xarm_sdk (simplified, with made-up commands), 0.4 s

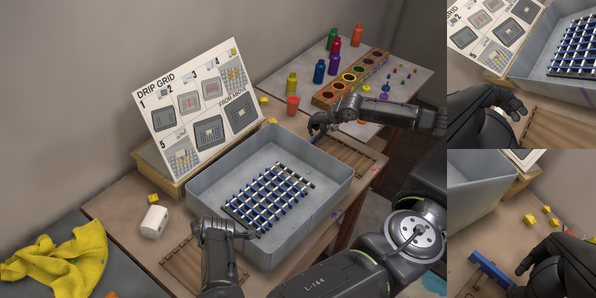R 563 -331 40, 0 0 -100, 100 4 0, 6, tips 12 26 104, 13 53 106, 5 36 63, -9 34 55, -18 33 50. L 449 293 162, 0 0 -100, -87 49 0, 44, tips 12 -11 104, 20 -67 105, 5 -68 105, -8 -34 55, -18 -33 50. Base. Camera 14 691 1060, 50 -51 -70, -71 -70 0
right.set_servo_cartesian([562.9, -331.1, 40.3, 179.9, 0.0, 92.5])
right.set_gripper_position(65)
right.move_thumb(12.4, 26.0, 104.4)
right.move_index(13.0, 53.0, 105.6)
right.move_middle(5.2, 36.5, 62.6)
right.move_ring(-8.8, 34.3, 55.5)
right.move_little(-18.4, 33.3, 50.0)
left.set_servo_cartesian([449.4, 292.9, 161.9, -180.0, 0.1, -119.6])
left.set_gripper_position(465)
left.move_thumb(12.4, -11.0, 104.5)
left.move_index(20.1, -67.4, 105.2)
left.move_middle(4.9, -68.0, 105.3)
left.move_ring(-8.0, -34.1, 55.3)
left.move_little(-17.6, -32.5, 50.1)
base.move(0.0, 0.0, 0.0)

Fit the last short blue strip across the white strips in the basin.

right.set_servo_cartesian([562.9, -330.6, 24.2, 179.9, 0.0, 92.5])
right.set_gripper_position(62)
right.move_thumb(12.4, 26.2, 104.3)
right.move_index(13.0, 52.9, 105.6)
right.move_middle(4.8, 35.8, 62.2)
right.move_little(-18.1, 33.3, 50.1)
left.set_servo_cartesian([449.5, 292.9, 161.9, -180.0, 0.0, -119.6])
left.set_gripper_position(464)
left.move_thumb(12.4, -11.1, 104.5)
left.move_index(20.1, -67.5, 105.2)
left.move_ring(-8.0, -34.2, 54.9)
left.move_little(-17.8, -33.0, 49.7)
base.move(0.0, -0.1, 0.0)
